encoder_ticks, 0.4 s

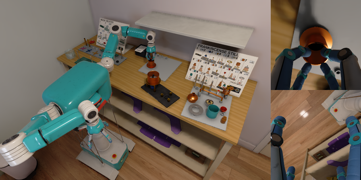R joints 121 75 -87 122 -58 88 159, 354 -222 1031, 0 0 -100, 0 100 0, 126, tips 0 -73 123, 72 0 123, 0 72 123, -72 0 123. L joints 72 129 -79 101 -67 82 43, 253 644 954, 0 0 -100, 57 82 0, 28, tips 0 21 123, 21 0 123, 0 -21 123, -21 0 123. Torso joints 342. Base. Camera 795 -503 1798, -39 60 -70, 87 48 -8
3420,2905,1056,3436,1392,3044,3859,126,0,-73,123,72,0,123,0,72,123,-72,0,123,2863,3520,1145,3198,1290,2981,2532,28,0,21,123,21,0,123,0,-21,123,-21,0,123,342,0,0,2048

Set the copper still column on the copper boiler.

3420,2906,1056,3436,1392,3044,3858,126,0,-73,123,72,0,123,0,72,123,-72,0,123,2857,3515,1131,3200,1288,2960,2531,68,0,41,123,41,0,123,0,-41,123,-41,0,123,342,0,0,2048
